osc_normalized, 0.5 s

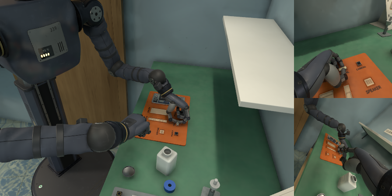R 518 15 118, 5 35 -94, -12 93 34, 0, tips 33 78 95, 29 109 122, 6 40 64, -10 38 59, -22 38 54. L 544 252 6, 26 -39 -88, -88 -46 -6, 0, tips 18 -35 106, 19 -55 108, 7 -43 69, -10 -41 61, -22 -40 55. Camera 848 -370 670, -48 63 -61, 79 62 1

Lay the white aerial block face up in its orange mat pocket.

[0.000, 0.000, 0.000, 0.000, 0.000, 0.000, 1.00, 0.000, 0.000, 0.000, 0.000, 0.000, 0.000, 0.000, 0.000, 0.000, 0.000, 0.000, 0.000, 0.000, 0.000, 0.000, -0.001, 0.001, -0.018, 0.000, 0.000, 0.000, 0.91, 0.000, 0.039, 0.006, -0.006, -0.043, 0.011, 0.000, 0.000, 0.000, 0.000, 0.000, 0.000, 0.000, 0.000, 0.000]
